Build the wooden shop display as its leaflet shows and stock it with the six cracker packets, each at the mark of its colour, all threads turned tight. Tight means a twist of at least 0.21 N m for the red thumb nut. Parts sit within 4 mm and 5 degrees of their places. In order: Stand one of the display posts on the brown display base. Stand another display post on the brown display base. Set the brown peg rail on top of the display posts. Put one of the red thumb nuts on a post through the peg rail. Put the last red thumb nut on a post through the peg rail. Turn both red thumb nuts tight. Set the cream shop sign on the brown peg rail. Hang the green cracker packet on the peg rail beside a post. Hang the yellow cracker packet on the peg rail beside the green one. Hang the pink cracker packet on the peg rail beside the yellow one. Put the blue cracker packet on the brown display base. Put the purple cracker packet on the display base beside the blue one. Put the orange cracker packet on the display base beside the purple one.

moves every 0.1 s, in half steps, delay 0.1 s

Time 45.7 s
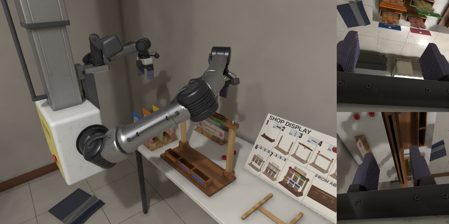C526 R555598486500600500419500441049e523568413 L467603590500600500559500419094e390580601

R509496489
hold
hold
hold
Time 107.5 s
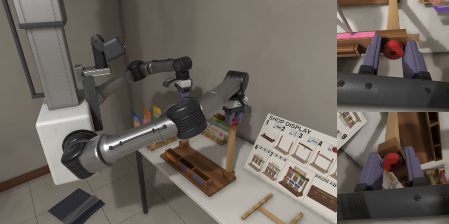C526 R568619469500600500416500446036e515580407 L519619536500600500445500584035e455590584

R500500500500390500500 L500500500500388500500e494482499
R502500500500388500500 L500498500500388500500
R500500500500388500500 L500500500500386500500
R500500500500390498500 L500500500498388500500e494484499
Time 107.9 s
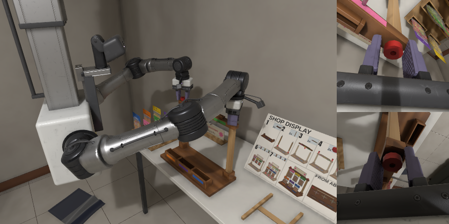C526 R568619470500600500479500402036e516583407 L519619536500600500402500520035e454587584

R500500500500390498500 L500500500498388500500
R500500500500390500500 L500500500500388500500
R500500500500390500500 L500500500500386502500e495480495
R500500500500390500500 L500498498500386500500
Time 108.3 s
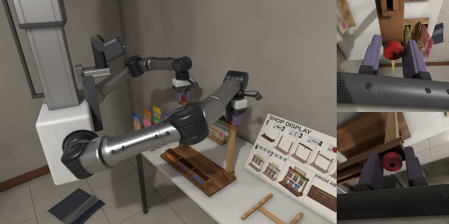C526 R568619470500600500553500415036e517585406 L519619536500600500417500444035e453583583

R500500500500390500500 L500500500500388500500
R500500500500390500500 L500502500498388500500e493480495
R500500500500390500500e500502500 L500500500498386500500
R500500500500390500500 L500498500500388500500
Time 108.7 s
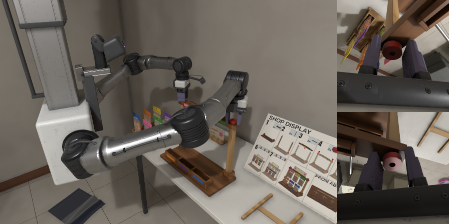C526 R568619470500600500595500468036e517587406 L519619536500600500473500404035e452580583

R500500500500390500500 L500500500500388500500
R500500500500390500500 L500500500500388500500e493478493
R500500500500390500500 L500500500498388500500
R500500500500390500500 L500498500498388500500e491472491
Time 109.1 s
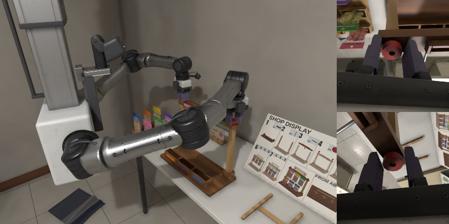C526 R568619469500600500585500552036e518588406 L519619536500600500558500418035e450574581

R500502500500392500500 L500500500500388500500
R500500500500390500500 L500498500500386500500
R500500500500390500500 L500502500500388500500e492476487
R500498500500390500500 L500500500498388500500
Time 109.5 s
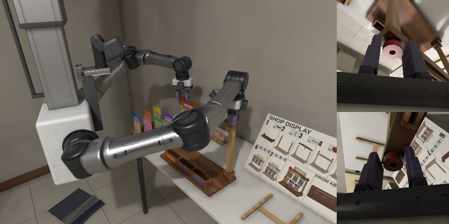C526 R568619469500600500525500597036e518590406 L519619536500600500599500484035e449569579

R500500500500390498500 L500500500500388500500e492470483
R500500500500414498500 L500500500500410500500
R500500500500454500500 L500498500500454500500
L500500500500486500500
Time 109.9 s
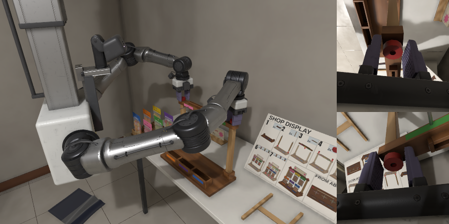C526 R568619470501600500463500593036e519591406 L519619536500600500588500547035e448565576

hold
hold
hold
R500500500500500500479 L498500500500502500480
hold
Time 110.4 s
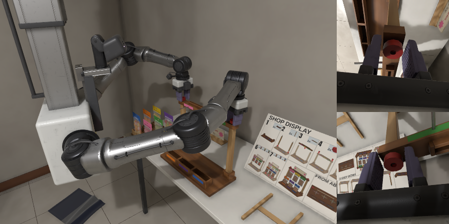C526 R568619469500600500458500591036e519591406 L519619536500600500585500552035e448565576

hold
hold
hold
hold
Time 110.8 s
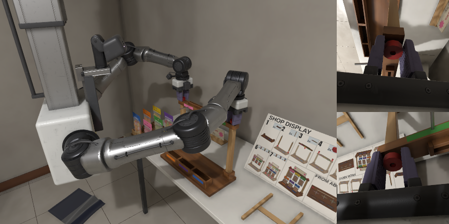C526 R568619470500600500458500591027e519591406 L518619536500600500586500552026e447565576

R500500500500522500500 L502500500500522500500
R500500500500560500500 L502500500500564500500
R500500500500590500500 L500500500500596500500e506522513
R500500500500600500500 L500500500500606498500
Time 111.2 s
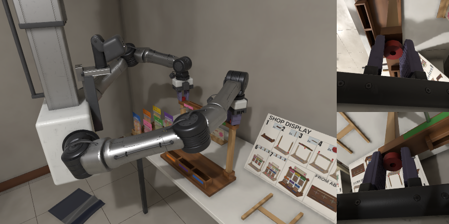C526 R568619470500600500492500600027e519591406 L519619536500600500599500516026e448568578

R500500500500600500500e496488499 L500500500500608498500
R500500500500600500500 L500500500500610500500
R500500500500602500500 L500500500500610500500e505522509
R500500500500602500500 L502500500500610500500
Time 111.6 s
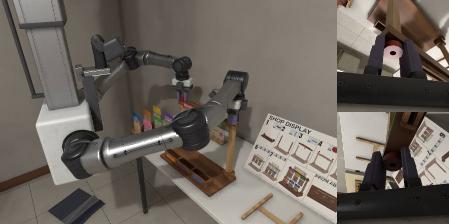C526 R567619470500600500551500586027e518589406 L518619536500600500587500451026e449572580

R500500500500602500500 L502500500500608498500
R500500500500602500500 L500500500500610498500e505520509
R500500500500602500500 L500500500500610498500
R500500500500602500500 L500500500500610498500
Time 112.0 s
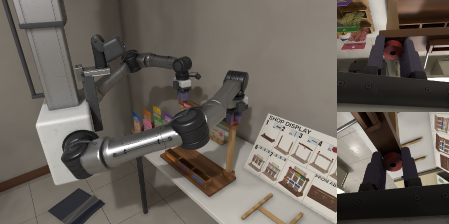C526 R567619470500600500598500522027e518587406 L518619536500600500519500402026e451577582

R500500500500602500500 L500500500500608500500e507520505
R500500500500602500500 L500500500500608500500
R502500500500602500500e496486502 L502500498500610500500
R500500500500602500500 L502500498500610500500
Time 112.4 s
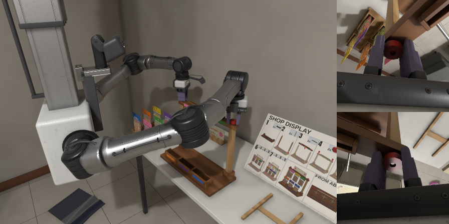C526 R568619470500600500588500452027e517586407 L518619536500600500446500416026e452582583

R500500500500602500500 L502500498500610500500e504514503
R500500498500602500500 L500500498500610498500
R500500500500598500500 L500500500500606500500
R500500500500592500500 L500500500500598500500e504514501
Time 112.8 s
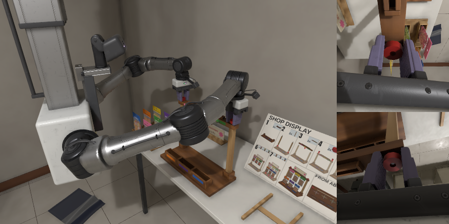C526 R567619470500600500545500411027e517584407 L519619536501600499406500467027e453584584

R500500500500574500500 L500500500502578500500
R500500500500548500500 L500500500502552500500
R500500500500530500500 L500500500500532500500
R502500500500522500500 L500500500500524500500
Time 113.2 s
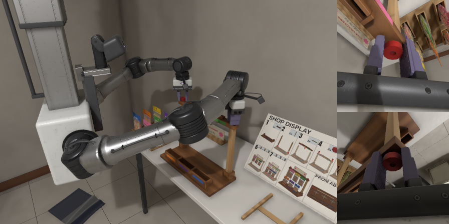C526 R567619470500600500501500400027e516583407 L519619536500600500401500515027e454587584

R502500500500520500500 L500500500500522500500
R500500498500520500500 L500500500500522500500
R500500498500524500500 L500500498500526500500
R500500500500532500500 L500500500500534500500
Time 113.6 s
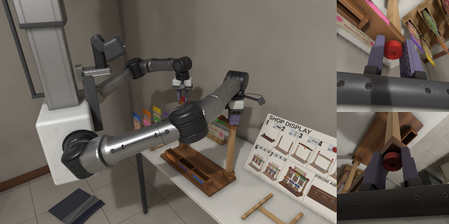C526 R567619470500600500489500401027e516583407 L519619536500600500404500527027e454588584

R502500500500530500500 L500500500500532500500
R500500500500520500500 L500500500500520500500
hold
hold
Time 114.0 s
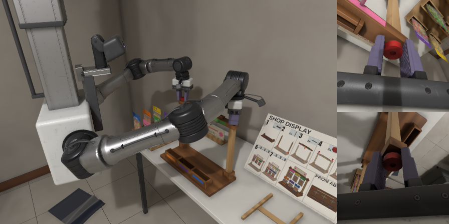C526 R568619470500600500475500403027e516582407 L519619536500600500409500542027e454589584

R500500500500502500511 L500500500500504498511
hold
hold
L500500500500502500500
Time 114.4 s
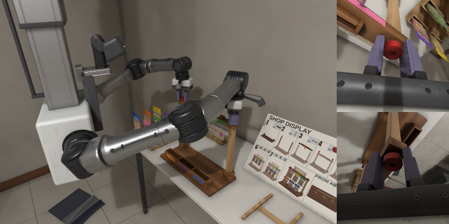C526 R568619470500600500474500403038e516582407 L519619536500600500409500542027e454589584

hold
hold
hold
hold
R500472500 L500474500e497480494
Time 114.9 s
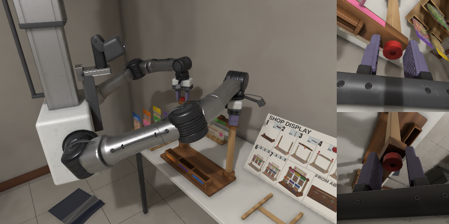C526 R568619470500600500474500403038e516582407 L518619536500600500410500543038e454589584

R500442496500500498500 L502448504498498500500
R502414488503502492500 L517448526496488500500
R505406475506504485500 L535474552492476501500
R505398463511506478500 L545506571490466499500
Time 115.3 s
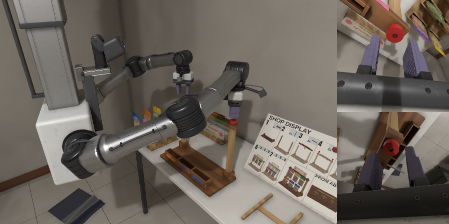C526 R568604467505600502473504404038e513576406 L522611541500600497407501536038e454585583

R507398457513506476500e470452453 L548530579488464500500
R508398455513506472500 L548552581488464500500
R510400454513508472500 L548560579490464497500e505532509
R512400452512508470500 L548568575490464497500
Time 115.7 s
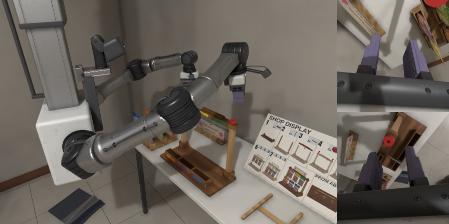C526 R569586459522597509471516406038e509569399 L531618555502599489401503514038e454590585

R514400450514508468500 L547572571490464497500
R512398448514506468500 L546580565488464498500
R510398448512506470500 L546584559488464498500
R508398449512506470500 L543590553488464498500
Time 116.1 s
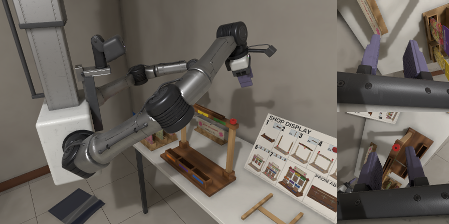C526 R572565449543589517471531409038e503562390 L540633569506598482401504488038e456598586

R508400451512506470500 L542590547490464497500e521548487
R506402453511506472500 L541596539490464497500e522546481
R503408459509506477500e475474491 L538596529488464498500
R500428470508504481500e481476494 L535598520488464498500
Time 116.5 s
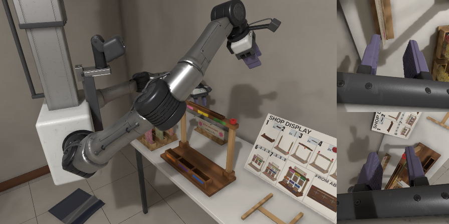C526 R573542438561576522475545414038e496556385 L549654579513596476408503460038e462611582

R499448480504502487500 L530588510490466497500
R500474488503502492500 L522574501492474499500
R499480492 L516552498494482499500
L510532497498490498500
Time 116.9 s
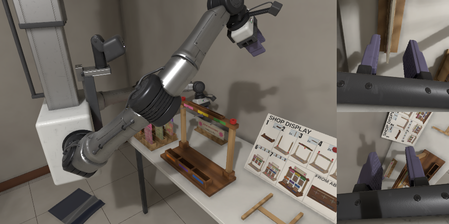C526 R573534435567571523477549416038e494554384 L554669580519594472418500443038e465620577

L506520497500494498500
hold
hold
hold
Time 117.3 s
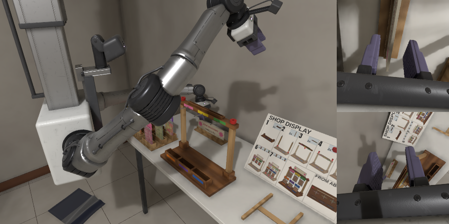C526 R573534435567571523477549416038e494553384 L555672580520594473419500441038e465621577

L505522493498498500500
L508542487
L510552483
L508544485
L507532493
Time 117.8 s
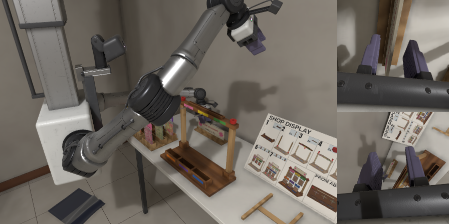C526 R573534435567571523477549416038e494554384 L556679577520594472420500441038e468626573

L506520497
L504508498
hold
hold
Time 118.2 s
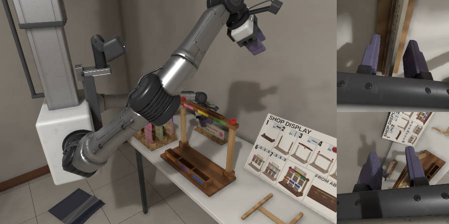C526 R573534435567571523477549416038e494554384 L557683576520594472420500441038e469628571

L498500502
hold
L500500500500500500462
hold
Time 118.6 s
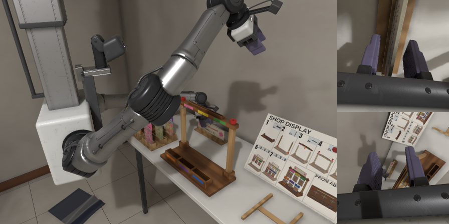C526 R573534435567571523477549416038e494554384 L557683577520594472420500440038e469628571

hold
hold
hold
hold
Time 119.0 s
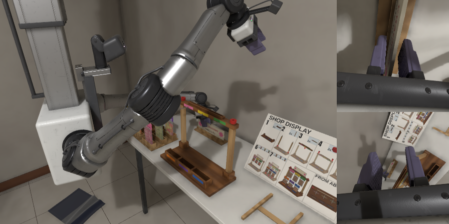C526 R573534435567571523477549416038e494554384 L557683576520594472420500441013e469628571

hold
hold
L500494500
L500472500
